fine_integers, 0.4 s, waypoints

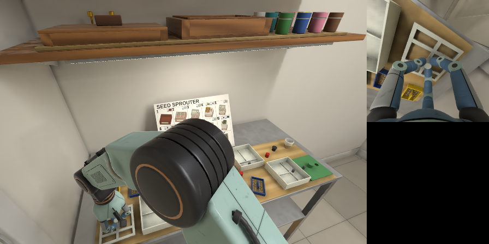R 408 333 40, 1 0 -100, -2 100 0, 10, tips 0 -12 146, 11 6 146, -12 8 146. Base. Head -16 34. Camera 60 186 662, 80 -23 -56, -28 -96 0
40846,33286,3987,-334,31362,-34,1050,0,-1234,14617,1112,638,14575,-1224,793,14617,0,0,0,-2791,5950

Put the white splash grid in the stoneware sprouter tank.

40822,33130,9877,-336,31359,-27,0,0,-132,14069,-129,-118,13792,175,-207,13817,-27,-29,0,-2791,5952
